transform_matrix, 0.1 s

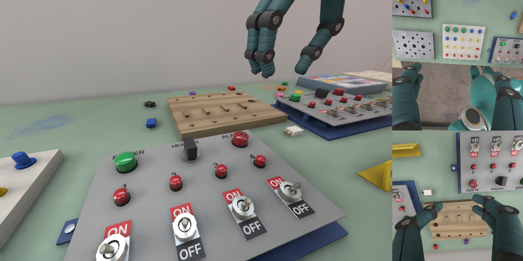R 364 -215 155, 2 4 -100, 0 100 4, 55, tips 0 -37 145, 12 35 147, -12 35 147. L 306 315 391, 0 0 -100, 0 -100 0, 126, tips 0 75 145, 12 -74 147, -12 -74 147. Base. Head -18 33. Camera 193 -27 184, 80 -26 -55, -30 -95 0
right matrix: -1.000 0.000 0.023 0.364 0.001 0.999 0.043 -0.215 -0.023 0.043 -0.999 0.155; gripper: 0.055; thumb: 0.000 -0.037 0.145; index: 0.012 0.035 0.147; middle: -0.012 0.035 0.147
left matrix: 1.000 -0.001 0.004 0.306 -0.001 -1.000 0.001 0.315 0.004 -0.001 -1.000 0.391; gripper: 0.126; thumb: 0.000 0.075 0.145; index: 0.012 -0.074 0.147; middle: -0.012 -0.074 0.147
base: 0.000 0.000 0.000
head: -0.309 0.577

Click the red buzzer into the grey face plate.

right matrix: -1.000 0.000 0.021 0.374 0.001 0.999 0.041 -0.261 -0.021 0.041 -0.999 0.175; gripper: 0.059; thumb: 0.000 -0.039 0.145; index: 0.012 0.038 0.147; middle: -0.012 0.038 0.147
head: -0.309 0.574
